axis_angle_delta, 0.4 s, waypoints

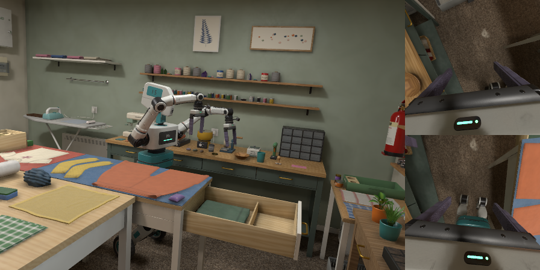R 370 48 377, 0 0 -100, 0 -100 0, 128. L 523 342 275, 20 0 -98, 0 -100 0, 128. Base. Camera 1490 -1707 724, -51 84 -17, 85 53 8

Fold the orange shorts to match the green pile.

right position: 0.0 0.0 0.0
left position: 0.1 -0.1 0.0; rotation: 0.17 -0.98 -0.07 0.1
base: 0.0 0.0 -12.4
